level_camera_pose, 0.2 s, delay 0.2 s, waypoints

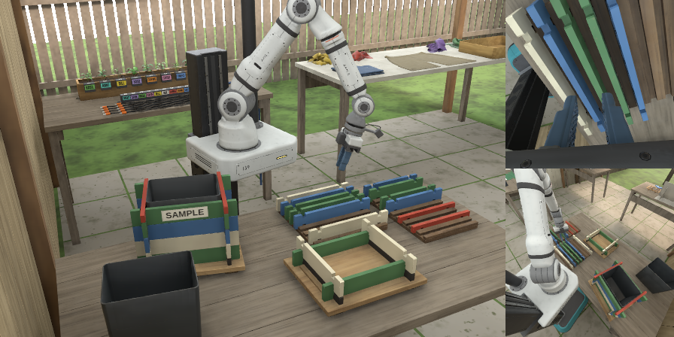R 285 696 1539, -29 96 -3, 10 0 -99, 24. Base. Camera 880, -1 41 91, 100 3 0
R571674635471596497510500401024 B500500500

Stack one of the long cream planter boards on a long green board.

R567673651467594488535500406025
